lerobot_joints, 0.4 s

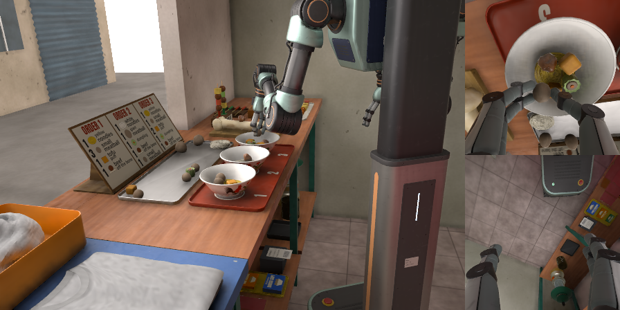R joints -2 -4 117 -4 -114 -92, 389 -224 917, 0 0 -100, 0 100 0, 126, tips 0 -75 146, 12 74 147, -12 74 147. L joints -5 16 120 9 -108 -39, 402 318 931, 12 12 -99, -72 70 0, 22, tips 0 20 145, 12 -19 146, -12 -19 146. Torso joints 821. Base. Camera -1089 731 1380, 92 -19 -33, -22 -97 -5
{"right_j1.pos": -2.2, "right_j2.pos": -4.0, "right_j3.pos": 116.6, "right_j4.pos": -4.4, "right_j5.pos": -114.3, "right_j6.pos": -92.0, "right_grip.pos": 100, "right_thumb_x.pos": 0.0, "right_thumb_y.pos": -74.9, "right_thumb_z.pos": 145.6, "right_index_x.pos": 11.5, "right_index_y.pos": 73.6, "right_index_z.pos": 146.7, "right_middle_x.pos": -11.5, "right_middle_y.pos": 73.6, "right_middle_z.pos": 146.7, "left_j1.pos": -4.7, "left_j2.pos": 15.6, "left_j3.pos": 119.8, "left_j4.pos": 8.6, "left_j5.pos": -108.1, "left_j6.pos": -38.9, "left_grip.pos": 17, "left_thumb_x.pos": 0.0, "left_thumb_y.pos": 19.9, "left_thumb_z.pos": 145.0, "left_index_x.pos": 11.5, "left_index_y.pos": -18.9, "left_index_z.pos": 146.2, "left_middle_x.pos": -11.5, "left_middle_y.pos": -19.0, "left_middle_z.pos": 146.3, "t1.pos": 821.2, "forward.pos": 0.0, "left.pos": 0.0, "turn_left.pos": 0.0}

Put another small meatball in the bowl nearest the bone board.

{"right_j1.pos": -2.2, "right_j2.pos": -3.9, "right_j3.pos": 116.5, "right_j4.pos": -4.2, "right_j5.pos": -114.3, "right_j6.pos": -91.9, "right_grip.pos": 100, "right_thumb_x.pos": 0.0, "right_thumb_y.pos": -74.9, "right_thumb_z.pos": 145.6, "right_index_x.pos": 11.5, "right_index_y.pos": 73.6, "right_index_z.pos": 146.8, "right_middle_x.pos": -11.5, "right_middle_y.pos": 73.6, "right_middle_z.pos": 146.8, "left_j1.pos": -6.1, "left_j2.pos": 11.9, "left_j3.pos": 115.7, "left_j4.pos": 4.5, "left_j5.pos": -102.6, "left_j6.pos": -41.5, "left_grip.pos": 6, "left_thumb_x.pos": 0.0, "left_thumb_y.pos": 16.9, "left_thumb_z.pos": 143.7, "left_index_x.pos": 11.5, "left_index_y.pos": -16.9, "left_index_z.pos": 145.2, "left_middle_x.pos": -11.5, "left_middle_y.pos": -16.0, "left_middle_z.pos": 145.3, "t1.pos": 821.2, "forward.pos": 0.1, "left.pos": -0.1, "turn_left.pos": 0.0}
